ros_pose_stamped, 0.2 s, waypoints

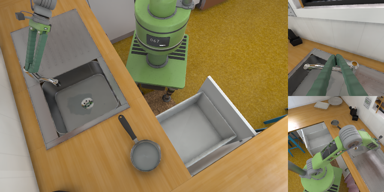R 598 -564 1088, 72 -27 -64, -34 -94 0, 0. Camera 957 47 1788, -39 -7 -92, -16 99 -1
pose: {position: {x: 0.5976, y: -0.5637, z: 1.0878}, orientation: {x: 0.891, y: -0.156, z: 0.420, w: 0.076}}
gripper: {position: 0.0000}

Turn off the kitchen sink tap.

pose: {position: {x: 0.6002, y: -0.5579, z: 1.0910}, orientation: {x: 0.894, y: -0.155, z: 0.415, w: 0.072}}
gripper: {position: 0.0002}
